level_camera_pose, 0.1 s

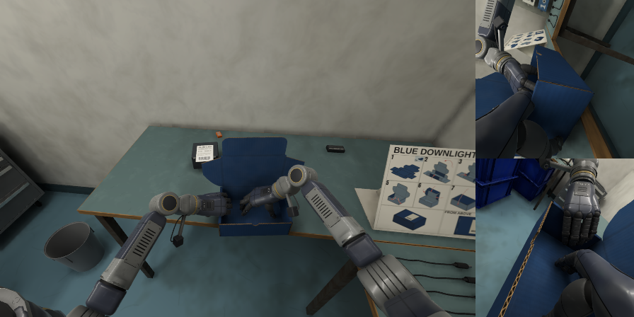R 77 631 412, -1 100 2, -99 -2 14, 96, tips 14 -10 123, 21 104 125, 4 104 124, -12 105 122, -28 102 103. L -59 623 423, 18 83 53, -98 17 7, 8, tips 12 -34 123, 21 -59 124, 4 -56 125, -12 -57 121, -28 -59 109. Base. Camera 646, 0 66 75, 100 0 0
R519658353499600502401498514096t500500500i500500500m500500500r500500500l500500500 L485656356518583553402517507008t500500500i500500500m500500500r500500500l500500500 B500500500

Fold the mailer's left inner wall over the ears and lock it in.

R520661352501600500401501514096t501501500i500499500m500500502l500502500 L486660356512583554401511505000t504493498m500501499r500502500
